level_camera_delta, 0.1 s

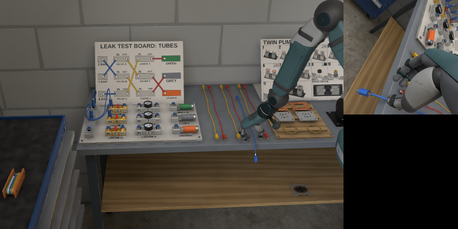R 332 946 1389, 26 93 24, -94 20 26, 26, tips 15 26 124, 24 68 126, 6 67 125. Base. Camera 1797, 0 52 86, 100 0 0

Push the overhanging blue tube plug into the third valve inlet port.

R501510496501500500501t500500500i500500500m500501500 B500500500
